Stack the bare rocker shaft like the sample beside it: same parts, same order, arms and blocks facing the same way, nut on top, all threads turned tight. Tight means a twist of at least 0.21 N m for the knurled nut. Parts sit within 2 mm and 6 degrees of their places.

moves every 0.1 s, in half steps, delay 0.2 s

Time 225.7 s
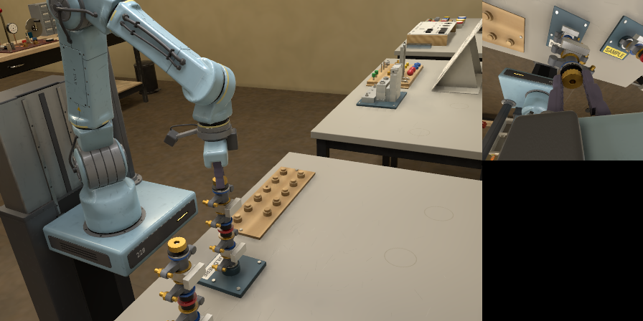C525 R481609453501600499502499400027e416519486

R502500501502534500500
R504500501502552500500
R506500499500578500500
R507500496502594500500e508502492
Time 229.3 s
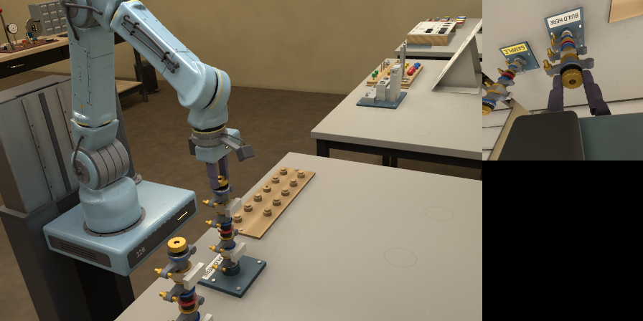C525 R479609447501600499551500586027e421519489

hold
hold
R500500498500500500510
hold
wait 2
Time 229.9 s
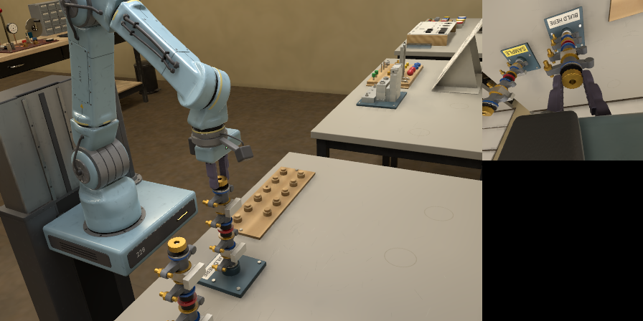C525 R478609447501600499552500585030e421519489

R502500500500490500500
R505500495500458500500e497502488
R506500492500428500500
R511500493500410500500
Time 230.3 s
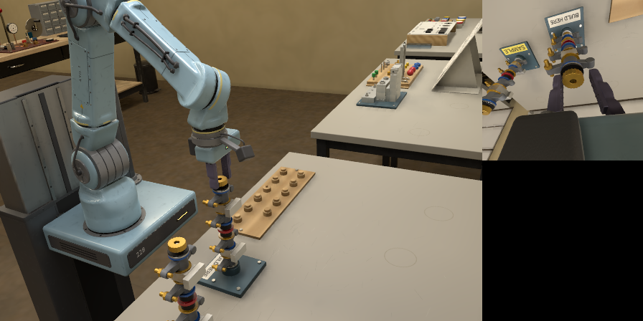C525 R479609446501600499546500589037e421519489

R516500500500398500500
R515500502500396500500
R514500507500394500500
R513500509500396500500
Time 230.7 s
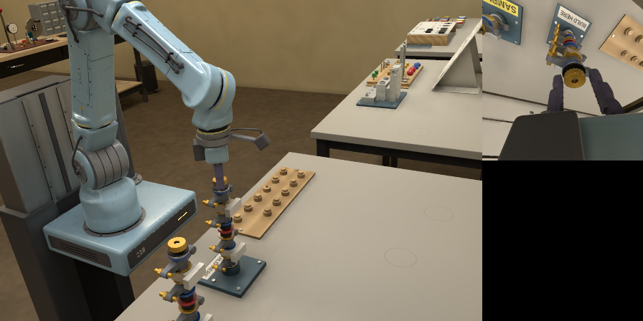C525 R481609445501600499478501597037e421520486

R513500511500396500500
R509500512500396500500
R506500515498394500500
R502500516498396500500
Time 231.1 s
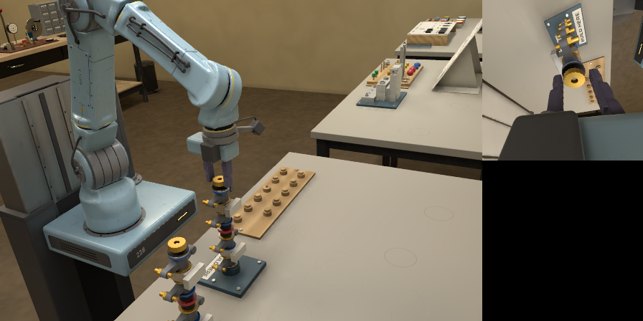C525 R484609447501600499415501553037e422520485

R500500515500396500500
R498500515500398502500
R495500514500398500500
R493500512500400500500
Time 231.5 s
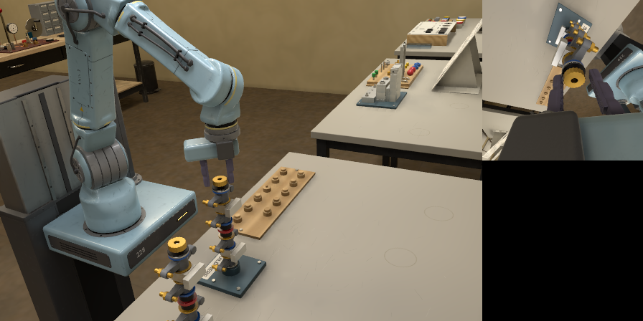C525 R484609451501600499403501476037e421520485

R490500509498402500500
R488500509498400500500e484498500
R485500508500400500500
R486500503500404500500
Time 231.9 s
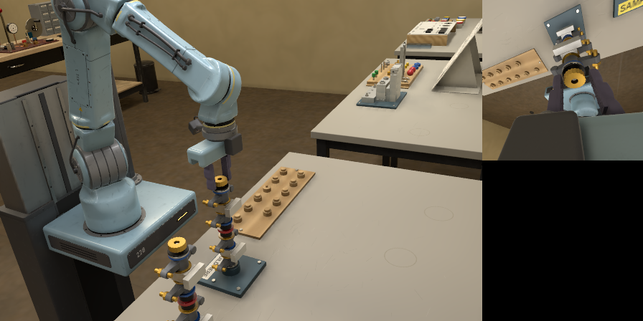C525 R483609453501600499446499416037e419520485

R488500501500406500500
R485500498500404500500
R486500495500404500500
R488500495500404500500
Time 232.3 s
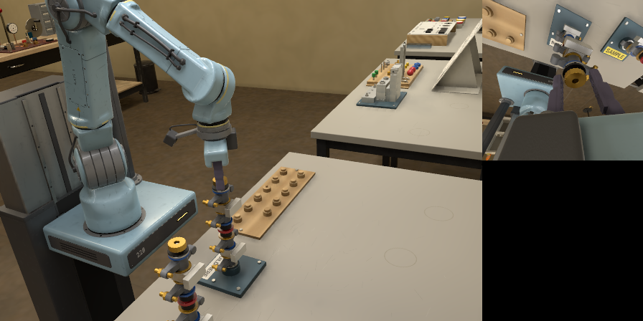C525 R480609454501600499517499401037e416519485

R490500492500406500500
R489500488500404500500
R493500487500404500500
R495500487500402500500
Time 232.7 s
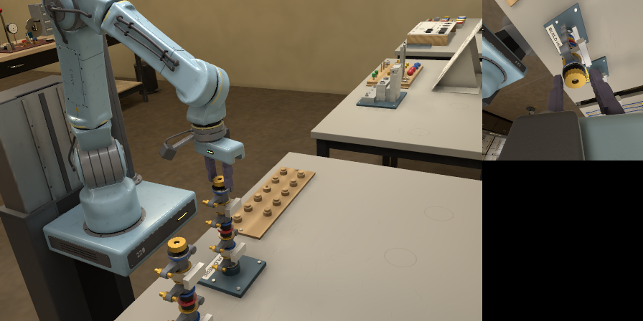C525 R477609452501600499578499438037e414519485

R499500486500402500500
R500500485500402500500
R503500487500416500500
R504500493500440500483e497504480
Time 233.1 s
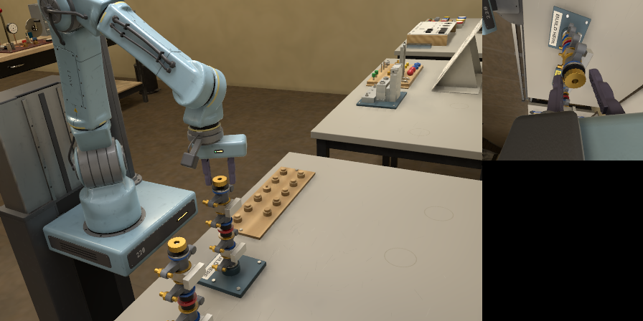C525 R476609450500600499600500507037e413519483

R505500497500466500500
R504500499
R502500501500498500500
hold
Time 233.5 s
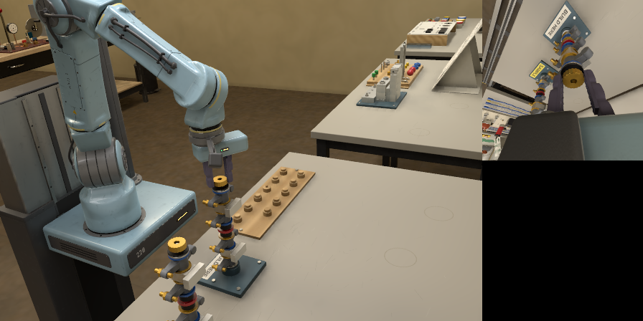C525 R477609448500600499590500544029e412520480

hold
R499500504500532500500
R498500509500566500500
R497500511500586500500
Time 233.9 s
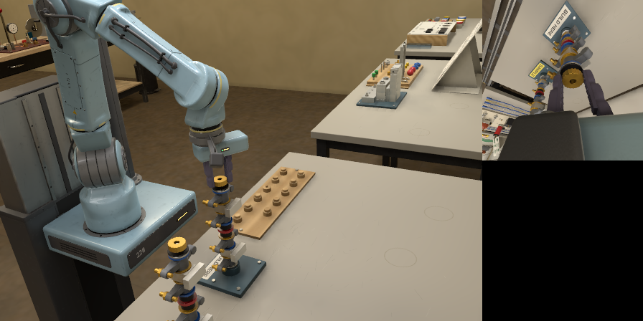C525 R477609448500600499591500542029e412520479

R499500513500594500500
R501500512500600500500
R503500512500600500500
R505500511500598500490
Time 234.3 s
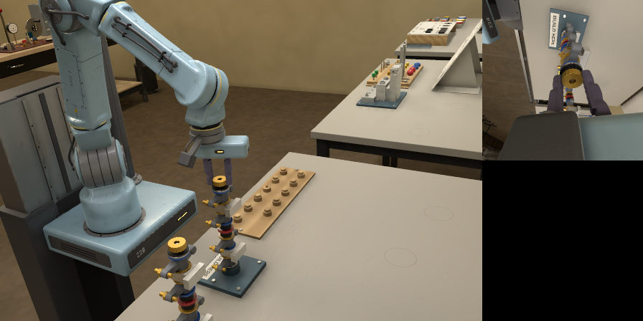C525 R477609450500600499597499477027e413519483

R507500511500598500500
R508500508500598500500
R510500508500598500500
R510500506500596500500
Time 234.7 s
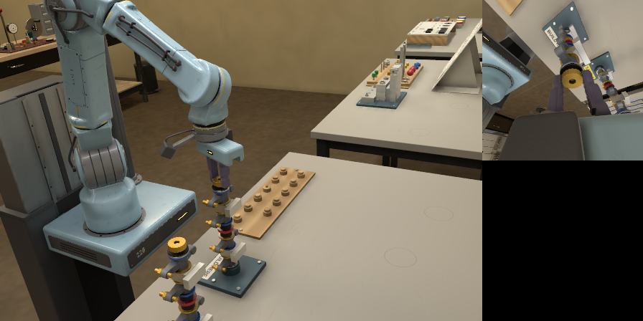C525 R479609452500600499556499417027e415519485

R511500503500598500500
R511500501500600500500
R512500499500600498500
R512500497500598500500e506502492
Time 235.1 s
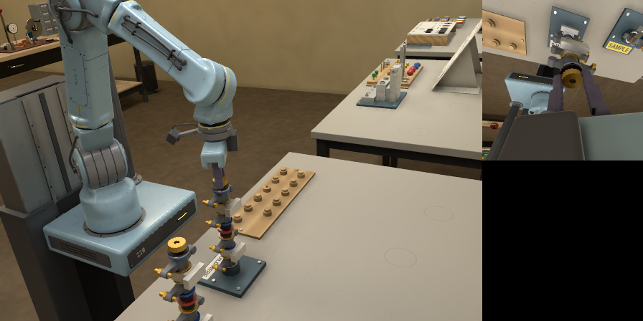C525 R481609453500600499486499401027e417519485

R509500494500598500500
R508500492500600500500
R506500490500600500500
R506500490500604500500
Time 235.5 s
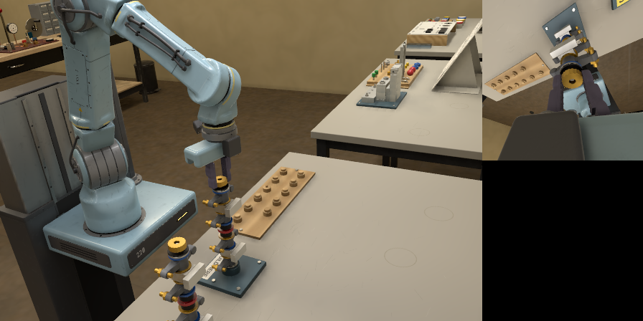C525 R483609452500600499423500436027e419520484

R503500489500604500500
R501500487500606500500
R497500488500606500500
R495500489500608500500
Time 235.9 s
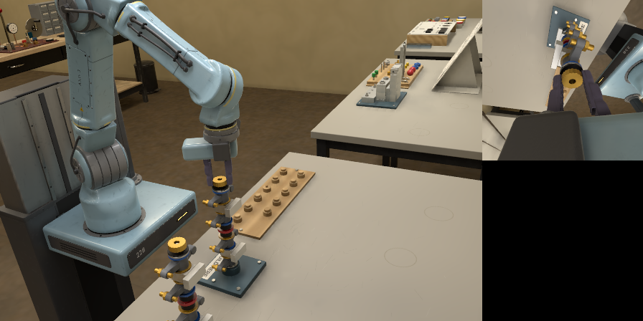C525 R484609449500600499400500509027e421520485

R493500489500608500500
R491500490500608500500
R488500493500608500500
R488500495500604500500
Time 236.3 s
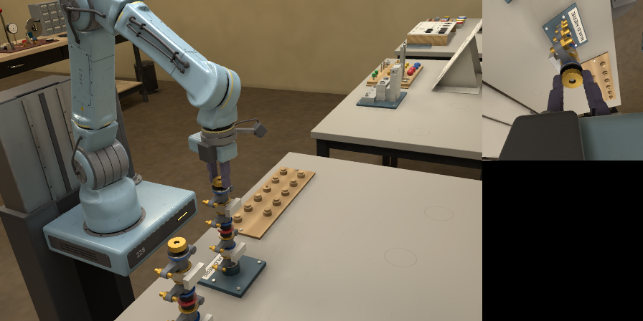C525 R483609447500600499438501578027e422520485

R487500497500602500500
R487500499500602500500
R488500501500588500500e491498504
R492500502500566500500e490498502
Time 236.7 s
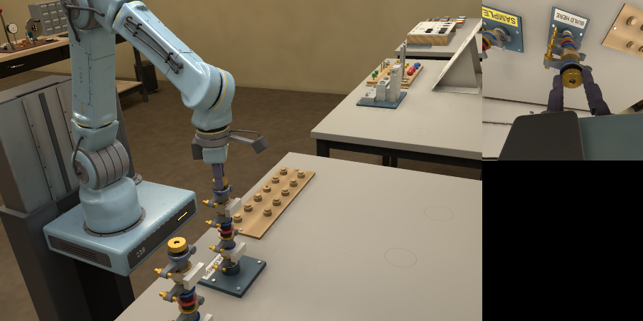C525 R480609446501600499512500599027e422520487

R494500501500538500500
R498500500500514500500
hold
hold
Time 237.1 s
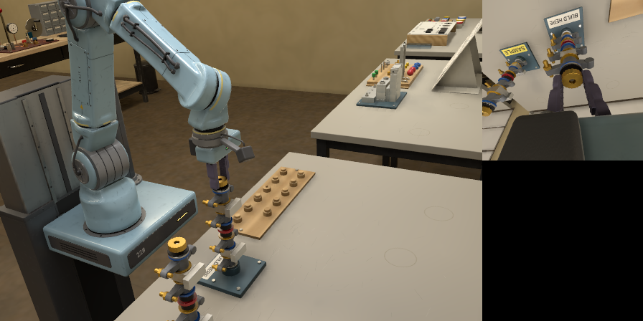C525 R479609447501600499552500586027e420520488

R498500499500500500510
hold
hold
hold
R504500499500482500500
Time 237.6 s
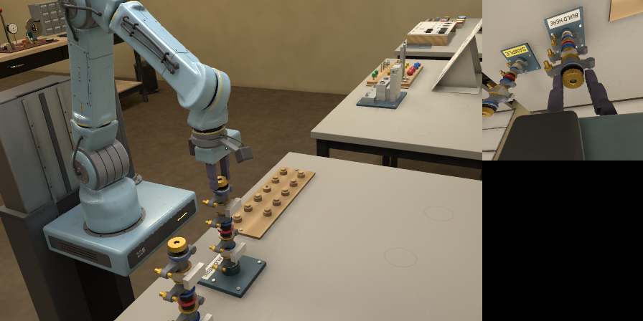C525 R478609446501600499552500585037e420519488

R505500495500452500500
R508500492500424500500
R513500495500406500500
R516500500500398500500
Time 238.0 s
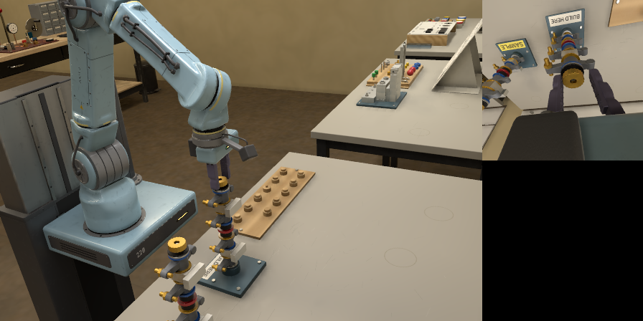C525 R479609446501600499537500593037e421520488

R516500504500392500500
R514500507500394500500
R513500509500396500500
R511500510500396500500
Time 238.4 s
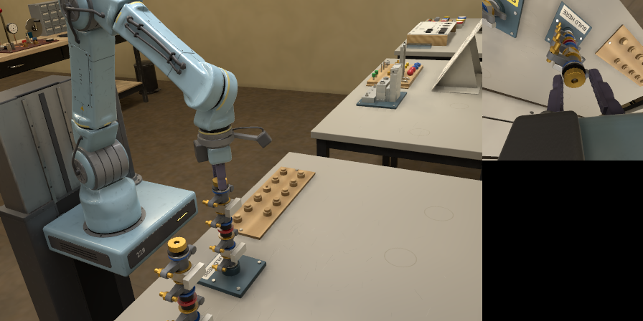C525 R482609446501600499464501593037e422520486

R507500513500394500500
R506500515500396500500
R504500516500396500500
R500500516500394500500
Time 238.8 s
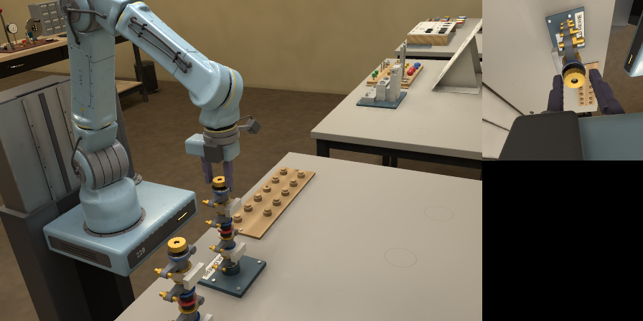C525 R484609448501600499408501539037e422521485

R496500516500394500500e487496497
R493500514498394500500e485496498
R490500511498398500500
R488500511500398500500
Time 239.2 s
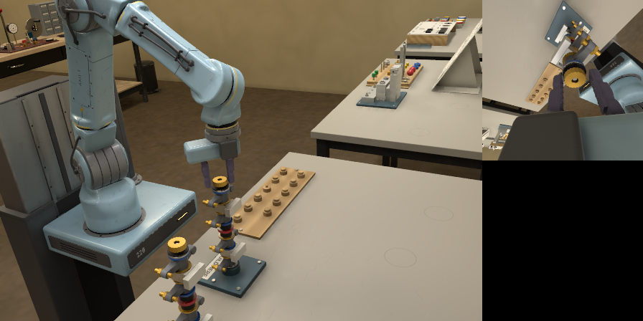C525 R484609452501600500408500461037e420520484

R487500507500402500500
R487500505500404500500
R486500503500402500500
R485500500500402500500
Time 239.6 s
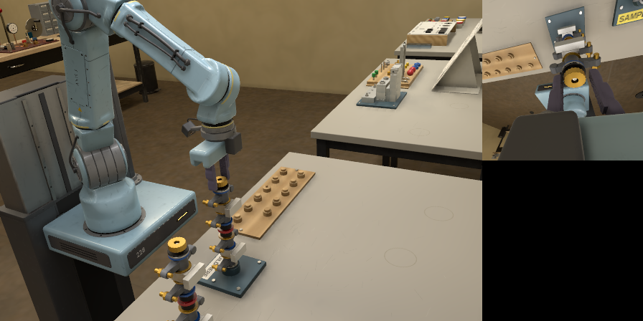C525 R482609453501600499460499408037e417519485

R485500498500404500500
R486500495500404500500
R488500493500404500500
R489500490500404500500
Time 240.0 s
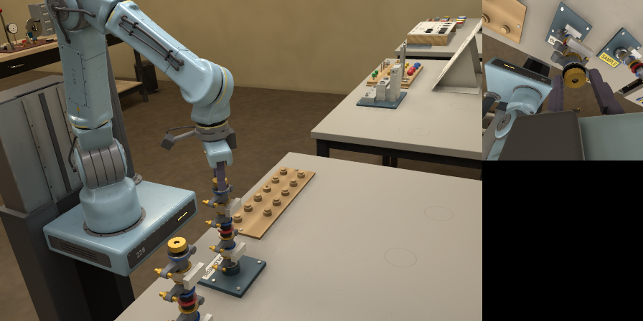C525 R479609454501600499532499405037e415519486

R491500488500404500500
R493500487500402500500
R497500486500404500500
R499500488500412500500
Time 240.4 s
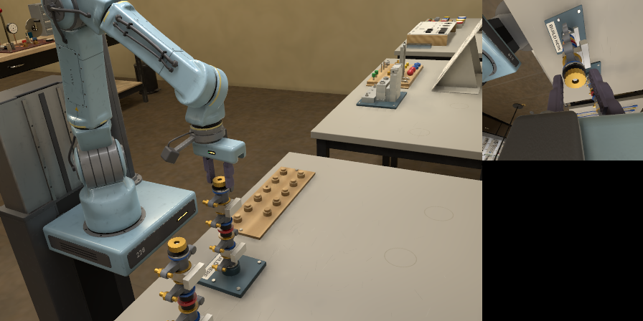C525 R477609452501600499587499450037e413519485

R501500489500430500500e495504481
R504500493500452500483
R503500497500478500500
R502500501500494500500
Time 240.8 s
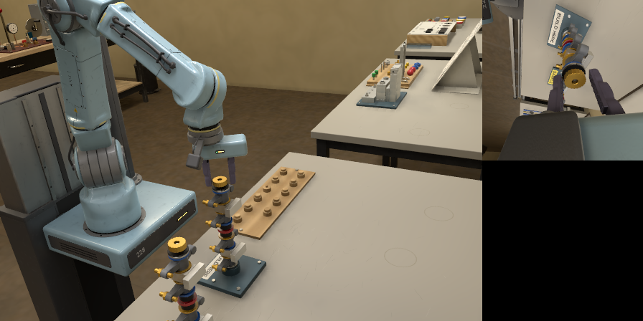C525 R476609449500600499599500512037e413519482

hold
R498500500
hold
hold
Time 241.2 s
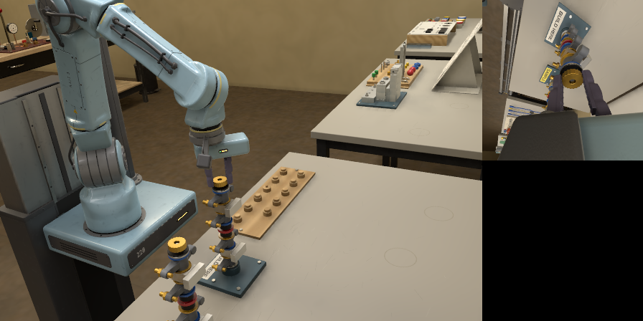C525 R477609449500600499597500523027e413520481

R498500500500502500490
hold
hold
R498500500500500500500
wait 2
R497500503500532500500
R496500507500564500500
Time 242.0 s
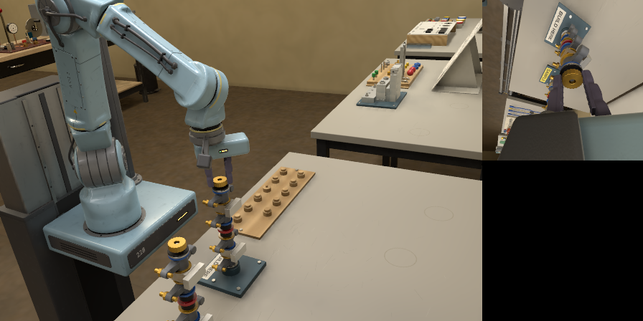C525 R477609449500600499597500523027e413520481

R499500511500584500500
R499500513500598500500
R503500512500598500500
R503500512500600500500
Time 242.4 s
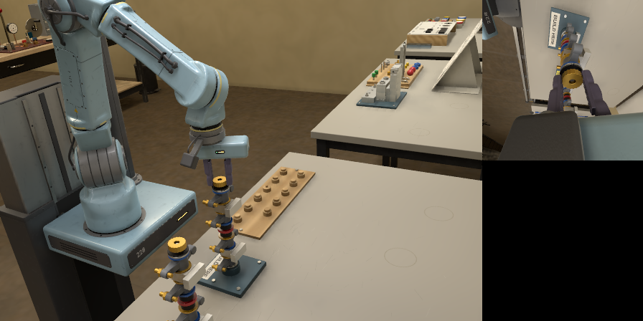C525 R477609450500600499599499483027e413519483

R504500509500600500500
R506500509500598500500
R508500506500598500500
R509500504500600500500
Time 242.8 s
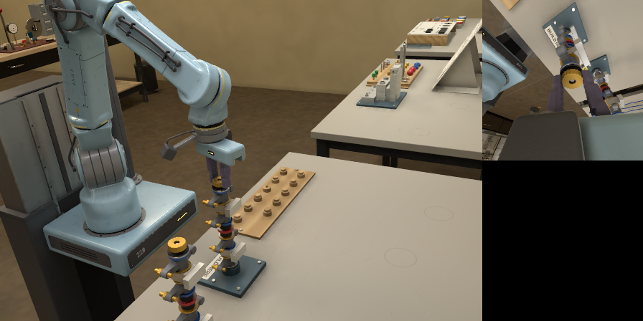C525 R478609452500600499562499422027e415519485

R509500504500588500500
R507500502500566500500
R502498501500544500500
R502498501500536500500
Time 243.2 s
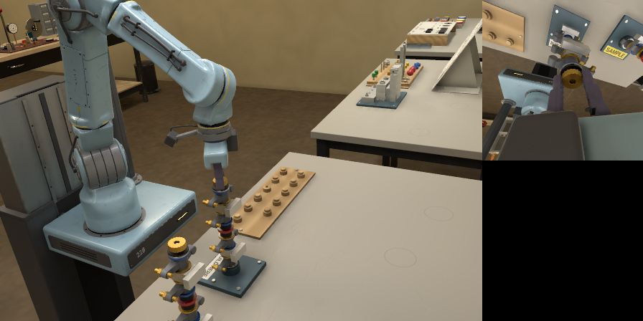C525 R481609453500600499498499400027e417519485

R502498501500536500500
R502498501500534500500
R502498501500534500500
R502498501500528500500
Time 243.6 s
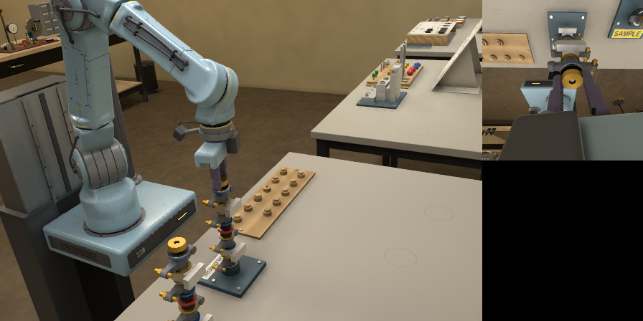C525 R482609453500600499470499405027e418519485

R500498502500520500500
R500498502500516500500
R500498502500516500500
R500498502500516500500
